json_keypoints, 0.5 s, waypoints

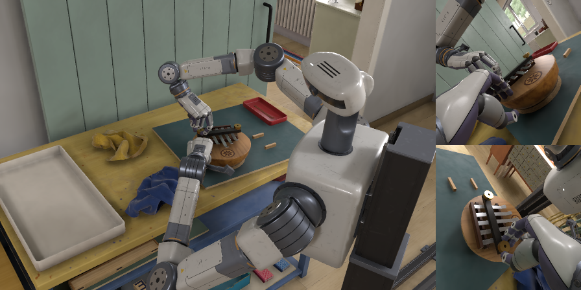R 553 -206 920, 0 0 -100, -100 -6 0, 15, tips 13 33 123, 24 64 125, 6 61 124, -10 43 56, -22 42 51. L 476 -129 877, 24 -54 -81, -32 74 -59, 31, tips 15 -24 124, 21 -69 125, 4 -70 126, -12 -70 122, -27 -72 109. Base. Camera -139 915 1748, 40 -73 -56, -86 -51 4
{"right": {"points": [553.0, -205.2, 1039.9, 570.1, -204.7, 919.8, 535.0, -206.8, 920.0], "thumb": [12.5, 32.5, 123.2], "index": [24.0, 64.5, 124.8], "middle": [6.0, 60.9, 123.6], "ring": [-10.5, 42.6, 55.8], "little": [-22.0, 42.0, 50.7]}, "left": {"points": [447.6, -64.3, 974.2, 468.4, -110.3, 862.4, 484.4, -147.9, 892.3], "thumb": [15.0, -24.1, 124.3], "index": [21.0, -69.2, 124.9], "middle": [3.9, -70.3, 125.8], "ring": [-12.4, -69.9, 121.6], "little": [-27.4, -71.9, 109.3]}, "base": [0.0, 0.0, 0.000]}

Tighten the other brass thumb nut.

{"right": {"points": [553.4, -206.8, 1038.5, 563.2, -206.9, 918.5, 543.0, -207.6, 918.5], "thumb": [18.7, 44.0, 119.2], "index": [22.4, 57.9, 122.7], "middle": [6.2, 57.5, 122.2], "ring": [-10.6, 42.4, 55.8], "little": [-21.5, 42.0, 50.7]}, "left": {"points": [449.3, -66.1, 968.1, 470.9, -115.9, 859.6, 482.5, -142.7, 880.1], "thumb": [15.1, -23.9, 124.3], "index": [21.0, -69.0, 125.4], "middle": [3.8, -61.9, 124.3], "ring": [-12.5, -70.3, 121.7], "little": [-27.3, -71.8, 109.3]}, "base": [-0.1, -0.2, 0.000]}
